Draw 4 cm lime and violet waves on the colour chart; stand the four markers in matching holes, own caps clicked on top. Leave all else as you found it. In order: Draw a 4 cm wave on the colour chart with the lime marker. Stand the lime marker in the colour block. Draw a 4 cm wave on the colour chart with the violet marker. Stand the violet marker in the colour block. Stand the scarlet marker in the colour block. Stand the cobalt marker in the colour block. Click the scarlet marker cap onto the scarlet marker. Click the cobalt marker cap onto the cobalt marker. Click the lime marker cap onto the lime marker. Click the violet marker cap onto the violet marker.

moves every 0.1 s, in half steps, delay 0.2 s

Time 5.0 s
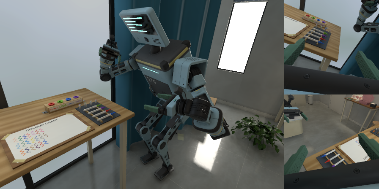C523 R454543482514523404410463478110e425596571 L515578411419514557555487582110e608617418

hold
B500501500
B499504500
B499507500
B498511500
B497514500
B497518500
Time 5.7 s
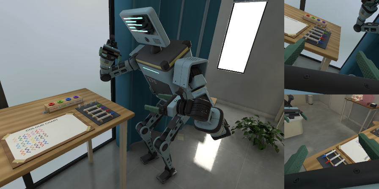C523 R455543481514523404410463478110e426596570 L517578410419514557555487582110e609617417

B497521500
B496524500
B495526500
B494529499
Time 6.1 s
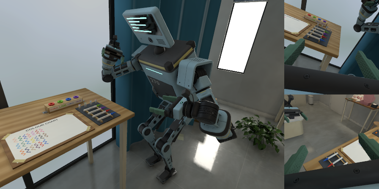C523 R460543476514523404410463478110e432596565 L522578405419514557555487582110e614617411

B494531499
B494533500
B494535500
B494536500
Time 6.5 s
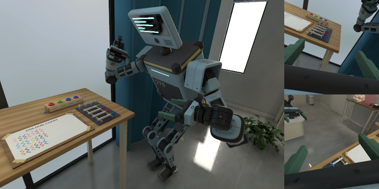C523 R470543467514523404410463478110e441596556 L531578396419514557555487582110e623617403

B493537500
B493537500
B493538500
B493538500
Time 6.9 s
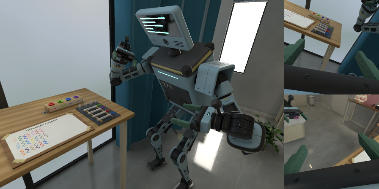C523 R481543456514523404410463478110e453596545 L543578385419514557555487582110e635617391

B494538499
B494538499
B493537500
B493535500
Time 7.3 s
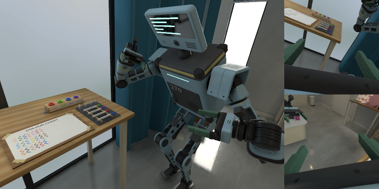C523 R495543443513523404410463478110e468596530 L557578371419514557555487582110e650617376

B494533500
B495531500
B495529500
B495527500
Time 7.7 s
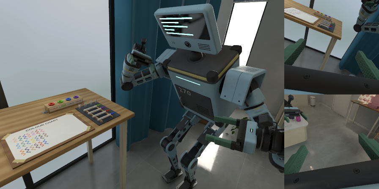C523 R505543433513523404410463478110e477596522 L567578362419514557555487582110e659617368

B495524500
B496521499
B497518499
B498515500
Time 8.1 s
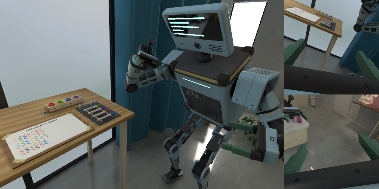C523 R514543425513524404410463478110e486596514 L576578353419514557555487582110e667617360

B498511500
B498508500
B499504500
B500501499
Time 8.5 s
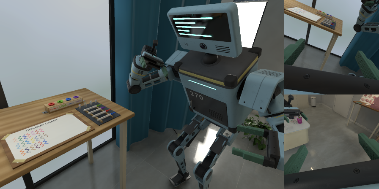C523 R519543420513524404410463479110e491596509 L580578348419514557556486582110e673617355

B500500494
B500500487
B500500478
B500500471
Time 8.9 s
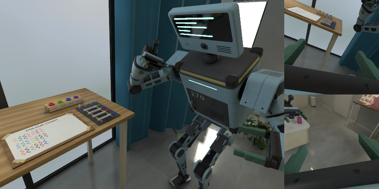C523 R519543421512523404409463480110e492596511 L579578349420514558557487581110e671617354

B500501464
B500501457
B500500450
B500500445
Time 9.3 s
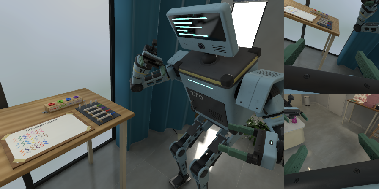C523 R515543431503523403408463488110e498596525 L568578353426514565564487576110e658617349

B500500440
B500500435
B500500430
B500500426
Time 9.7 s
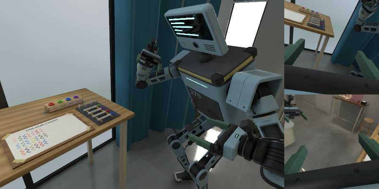C523 R510543450486523404407463505110e510596546 L549578364438514577576487563110e636617344

B500500423
B500500420
B500500419
B500500418
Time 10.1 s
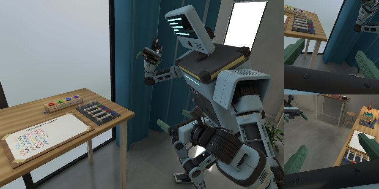C523 R509543475464523410411463526110e531596570 L527578383458514590589487544110e606617343

B500500418
B500500417
B500500418
B500500420
